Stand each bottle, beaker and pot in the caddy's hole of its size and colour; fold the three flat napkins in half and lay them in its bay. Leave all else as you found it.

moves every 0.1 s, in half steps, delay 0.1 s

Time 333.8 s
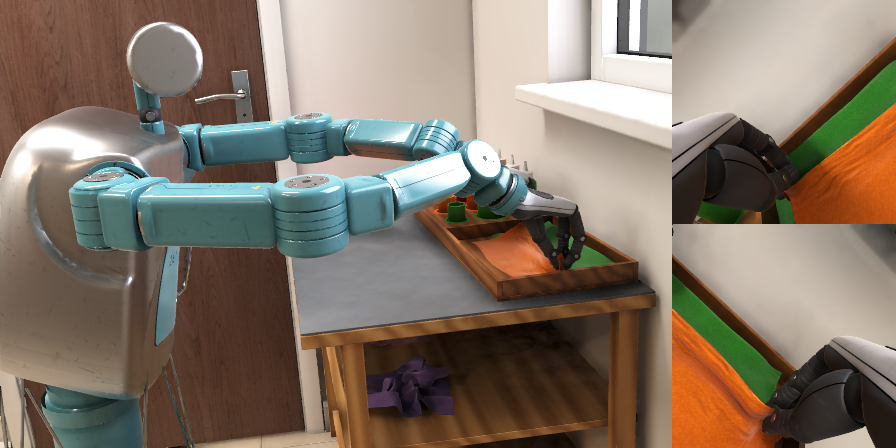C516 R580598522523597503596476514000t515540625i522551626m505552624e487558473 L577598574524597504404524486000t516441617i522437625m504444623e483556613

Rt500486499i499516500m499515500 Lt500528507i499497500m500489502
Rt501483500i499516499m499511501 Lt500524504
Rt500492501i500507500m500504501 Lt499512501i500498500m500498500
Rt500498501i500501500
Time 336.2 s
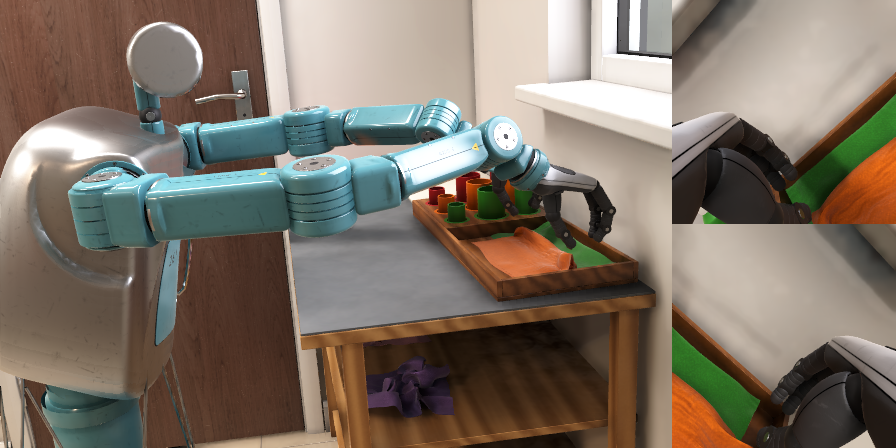C516 R589589523523597503596476514024t515527625i521567625m504567625e490554484 L579589574524597504404524486024t515473624i521434625m504434625e483552610

L500496502
hold
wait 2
R496500498 L498498500500500502500
R492500497500500504500 L496494498
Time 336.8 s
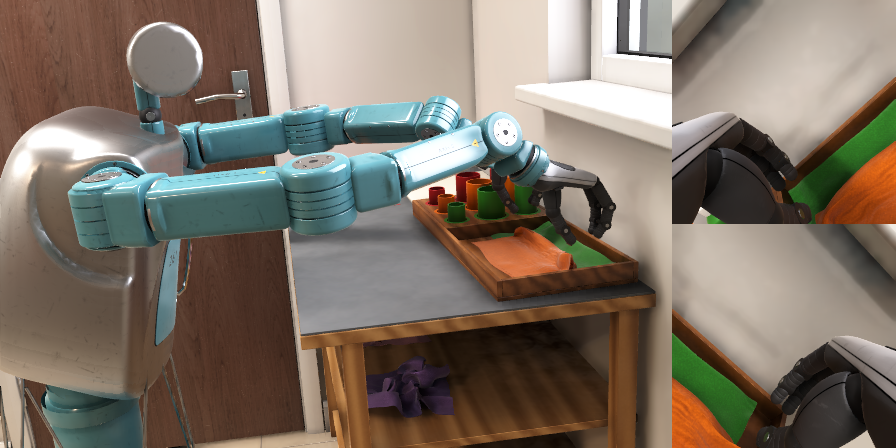C516 R588588523523597503596476514024t515527625i521567625m504567625e490554483 L579588575524597504404524486024t515473624i521434625m504434625e483552610

R484500495499500508500 L492488499498500504500
R476500496499500510500 L488484501499500506500e500480504
R471500495497500512500 L486482501499500508500
R471500493497500514500 L484484499499500508500
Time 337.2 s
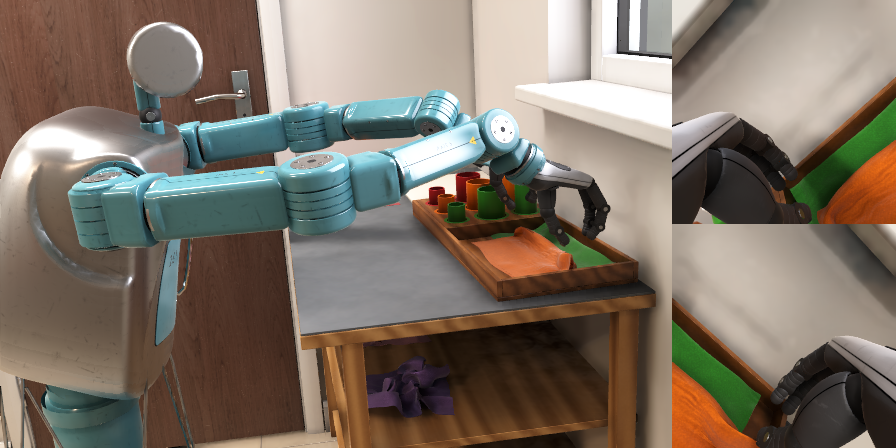C516 R584588522518598503597482514024t515527625i521567625m504567625e489553481 L577586575520598503403521486024t515473624i521434625m504434625e482549611

R471500493499500514500 L482488500499500508500
R471502493499500514500 L480490498499500506500
R473506494497500514500 L478492498501500506500
R478510496497500514500 L476496500501500506500
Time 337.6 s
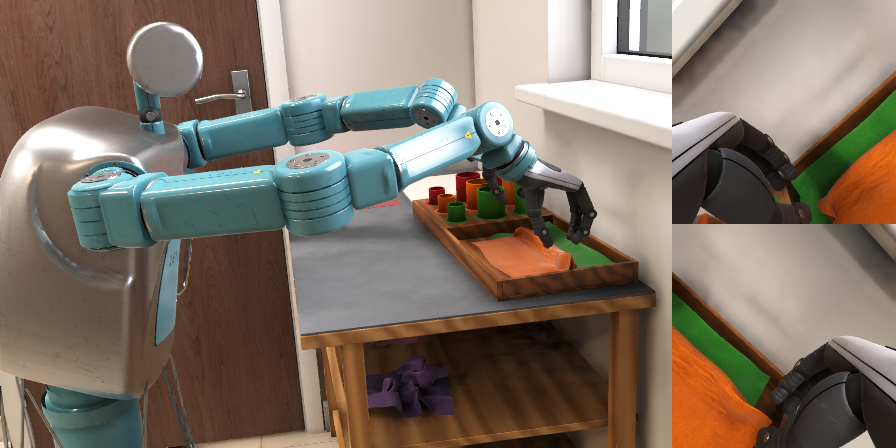C516 R578589520508600501599492514024t515527625i521567625m504567625e488552478 L572583574515599502402516486024t515473624i521434625m504434625e482547614

R484518497497500514500 L476498498499500506500
R490524497499500512500 L476498498499500506500
R496528498499500510500e503502512 L476498496499500506500
R500528500499500508500 L476498496499500506500
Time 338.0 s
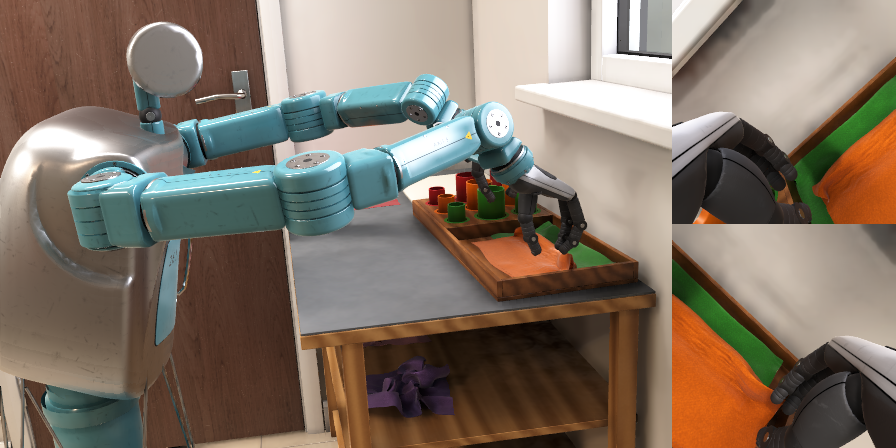C516 R574593520499600500599501514024t515527625i521567625m504567625e489553480 L567583574511599502402512486024t515473624i521434625m504434625e482546618

R510524503499500506500 L474498496499500506500
R518524502 L474498498501500506500
R522522504 L476498498501500506500
R526518504 L476498498499500506500
